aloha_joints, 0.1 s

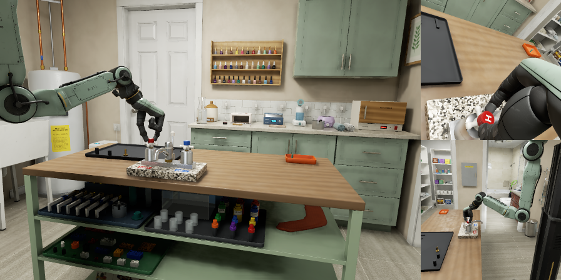R joints 14 -3 115 -10 -76 16, 533 -125 963, 1 0 -100, 86 -50 0, 8, tips 18 37 148, 22 74 150, 8 54 76, -14 52 67. Torso joints 796. Base. Camera -340 -804 1143, 89 42 -17, 43 -90 2
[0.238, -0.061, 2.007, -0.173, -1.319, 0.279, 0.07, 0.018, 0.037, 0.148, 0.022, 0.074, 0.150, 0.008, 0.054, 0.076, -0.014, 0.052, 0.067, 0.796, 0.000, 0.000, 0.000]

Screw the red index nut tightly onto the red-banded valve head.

[0.160, -0.039, 1.987, -0.345, -1.402, 0.556, 0.00, 0.023, 0.057, 0.142, 0.025, 0.053, 0.142, 0.008, 0.053, 0.077, -0.014, 0.052, 0.067, 0.796, 0.000, 0.000, 0.000]
